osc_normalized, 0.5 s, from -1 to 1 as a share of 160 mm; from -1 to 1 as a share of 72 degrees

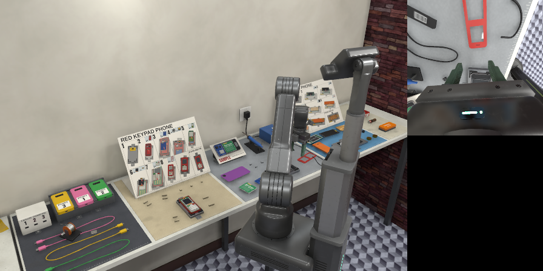R 171 -614 894, 0 1 -100, -95 30 0, 61. Base. Camera -327 1117 1931, 47 -75 -47, -86 -51 -3

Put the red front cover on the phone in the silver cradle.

[-0.191, -0.427, -0.114, -0.001, 0.000, 0.008, -0.10, 0.000, 0.000, 0.000]
